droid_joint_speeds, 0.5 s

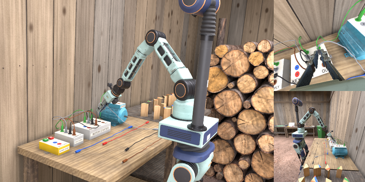R joints 22 42 11 109 1 -13 -12, 672 -125 152, 67 -7 -74, -10 -99 0, 13. Torso joints 426. Base. Camera -438 1335 646, 49 -85 -19, -86 -51 6

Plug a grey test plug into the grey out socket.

[-0.04, 0.16, -0.02, -0.11, -0.01, -0.08, 0.00, 0.95, 0.000, 0.000, 0.000, 0.000]
